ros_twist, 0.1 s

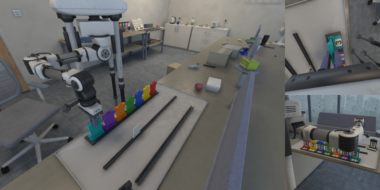R 663 -164 109, 0 1 -100, -91 -43 0, 13. Base. Camera 1147 -172 567, -73 39 -56, 46 89 2

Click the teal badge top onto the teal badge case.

twist: {linear: {x: -0.008, y: 0.003, z: 0.023}, angular: {x: 0.00, y: 0.00, z: 0.00}}
gripper: {position: 0.000}
cmd_vel: {linear: {x: 0.000, y: 0.000}, angular: {z: 0.00}}
